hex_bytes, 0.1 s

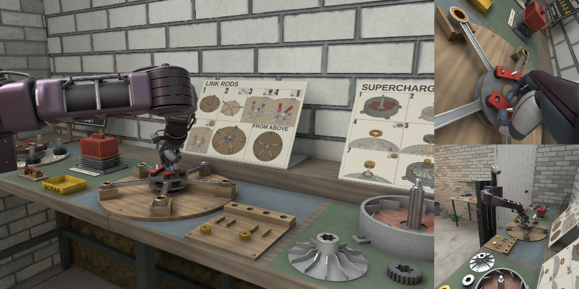R -135 311 1026, 18 98 -1, -56 11 82, 8, tips 15 24 91, 15 52 92, 5 37 54, -8 35 49, -18 34 44. Base. Camera 384, 0 22 98, 100 1 0

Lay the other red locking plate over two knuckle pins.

800800800800800800FFF800800800800800800800800800800800800800800800800800800
